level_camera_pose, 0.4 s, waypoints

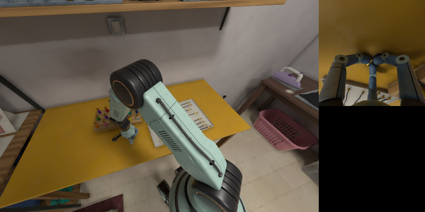R -187 712 326, 11 99 2, -19 0 98, 7, tips 0 -12 133, 10 7 132, -8 8 132. Base. Head -34 49. Camera 713, 0 75 66, 100 0 0
R453678332511599502481500598007t500500500i500500500m500500500 B500500500 E500500

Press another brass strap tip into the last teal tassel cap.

R453675332512599501481501598000t500508495i492494494m506493494
